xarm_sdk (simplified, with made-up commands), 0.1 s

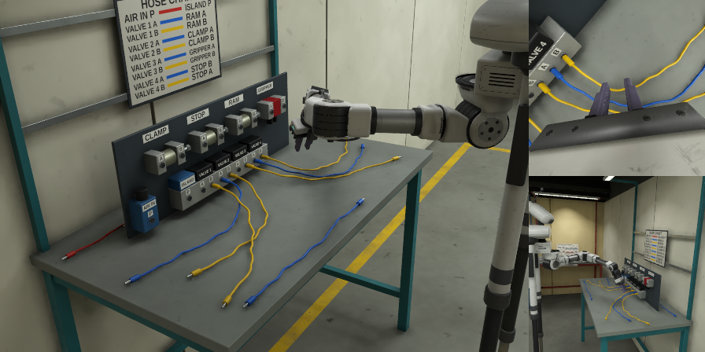R 828 -145 105, 41 -27 -87, -56 -83 0, 26. Base. Camera -54 1337 769, 53 -75 -41, -83 -56 -4
arm.set_servo_cartesian([827.8, -145.4, 105.3, -180.0, -29.5, -33.9])
arm.set_gripper_position(201)
base.move(0.0, 0.0, 0.0)

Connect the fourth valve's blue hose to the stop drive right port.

arm.set_servo_cartesian([812.7, -198.6, 98.2, -180.1, -30.0, -39.8])
base.move(0.2, 0.0, 0.0)
